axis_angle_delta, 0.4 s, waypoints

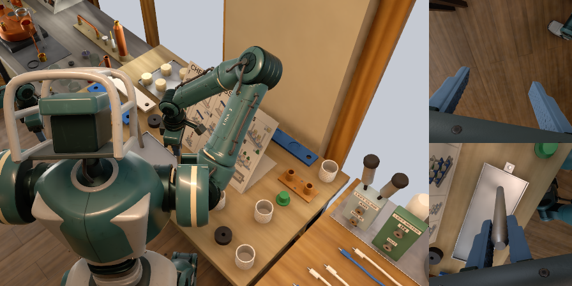R 314 -139 211, 0 0 -100, -99 14 0, 18. L 422 338 153, -1 0 -100, -95 -31 1, 76. Base. Camera -454 -267 1213, 62 1 -78, 2 -100 0

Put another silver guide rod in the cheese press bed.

right position: 0.0 -0.1 0.1; rotation: 0.00 0.00 1.00 11.1; gripper: 2.8
left position: 0.0 0.0 0.0; rotation: -0.71 -0.12 0.69 0.1
base: 0.0 0.0 0.0
